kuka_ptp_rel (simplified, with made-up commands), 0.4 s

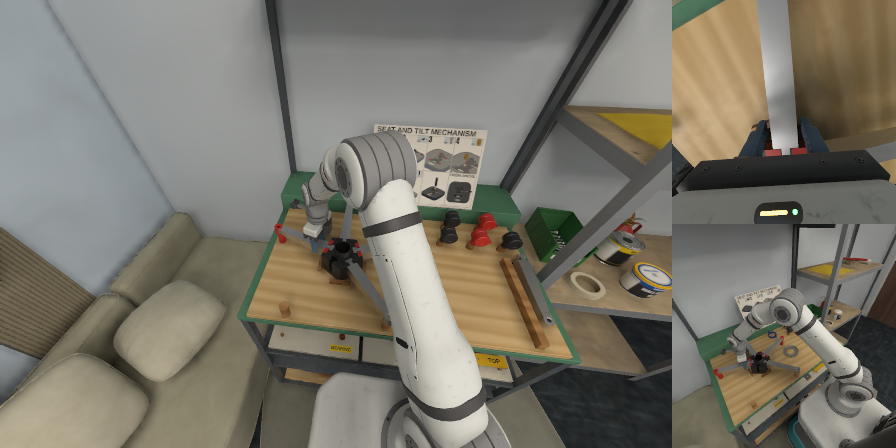R joints -31 42 94 0 44 -43, 559 298 84, 0 1 -100, 96 -29 0, 48. Torso joints 497. Base. Camera 5 161 737, 71 10 -70, 14 -99 0

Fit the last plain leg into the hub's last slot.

PTP_REL {A1 4.23, A2 -7.63, A3 3.99, A4 -0.40, A5 3.10, A6 12.89}
